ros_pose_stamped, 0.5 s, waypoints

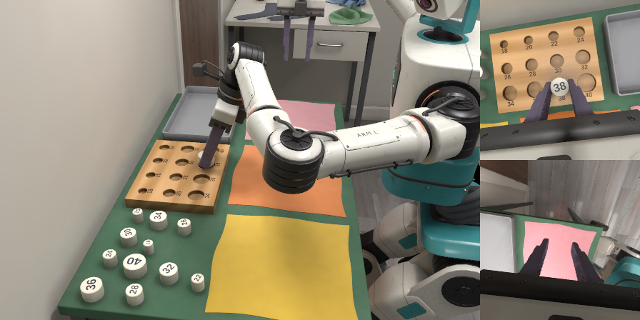R 414 -236 998, -1 9 -100, -98 -18 0, 50. L 534 194 894, 34 6 -94, 18 -98 0, 37. Base. Camera 200 1015 1468, 25 -80 -55, -95 -30 0
right_pose: {position: {x: 0.4143, y: -0.2363, z: 0.9983}, orientation: {x: -0.766, y: 0.641, z: 0.033, w: 0.030}}
right_gripper: {position: 0.0500}
left_pose: {position: {x: 0.5336, y: 0.1940, z: 0.8938}, orientation: {x: -0.981, y: -0.086, z: -0.174, w: 0.017}}
left_gripper: {position: 0.0367}
base: {forward: 0.0000, left: 0.0000, turn_left: 0.000}

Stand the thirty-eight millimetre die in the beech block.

right_pose: {position: {x: 0.4140, y: -0.2363, z: 0.9981}, orientation: {x: -0.766, y: 0.641, z: 0.033, w: 0.030}}
left_pose: {position: {x: 0.5338, y: 0.1938, z: 0.8874}, orientation: {x: -0.981, y: -0.086, z: -0.174, w: 0.017}}
left_gripper: {position: 0.0328}
